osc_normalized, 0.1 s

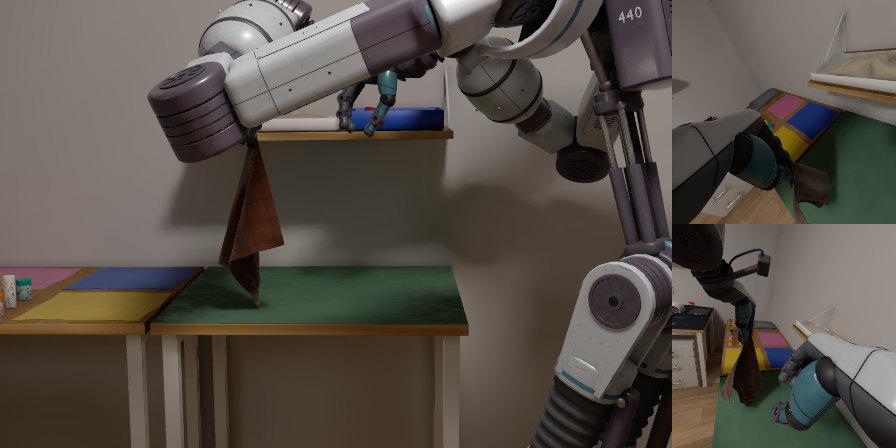R 522 -2 1125, 14 36 -92, 98 9 19, 36, tips 22 30 153, 30 86 155, 6 86 155. L 656 172 1112, 5 -14 -99, -95 -31 0, 0, tips 21 -49 154, 30 -63 155, 6 -59 154. Base. Camera -784 1398 1202, 69 -71 -14, -72 -70 -1

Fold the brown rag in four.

[0.000, 0.000, 0.000, 0.000, 0.000, 0.000, 0.40, 0.000, 0.000, 0.000, 0.000, 0.000, 0.000, 0.000, 0.000, 0.000, 0.000, 0.000, 0.000, 0.000, 0.000, 0.000, 1.00, 0.000, 0.000, 0.000, 0.000, 0.000, 0.000, 0.000, 0.000, 0.000, 0.000, 0.000, 0.000]
